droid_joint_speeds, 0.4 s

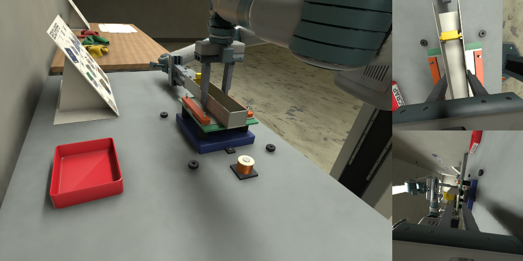R joints 64 49 -83 60 -9 92 -19, 608 -261 886, -23 97 0, 0 0 -100, 25. L joints 93 11 -89 97 93 -91 10, 557 -48 904, 0 0 -100, -97 -24 0, 55. Torso joints 620. Base. Camera 736 568 1175, -18 -84 -51, -98 17 7

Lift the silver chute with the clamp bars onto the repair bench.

[0.00, 0.01, 0.00, 0.01, 0.00, -0.01, 0.00, 0.80, 0.09, 0.00, 0.08, -0.02, 0.10, -0.08, -0.01, 0.69, 0.000, 0.000, 0.000, 0.000]
